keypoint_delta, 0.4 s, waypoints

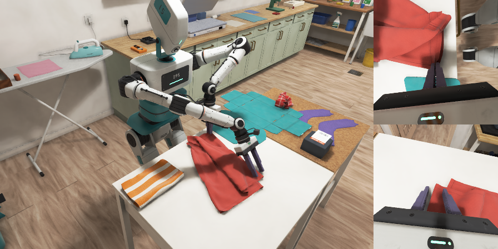R 382 929 898, 45 75 -49, -71 -3 -70, 45. L 162 915 1199, 8 98 -19, -71 18 68, 3. Base. Camera 1099, 2 59 81, 100 -3 0

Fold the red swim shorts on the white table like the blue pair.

R500502500495500495505501505 L500500500503499498497501504 B500500500
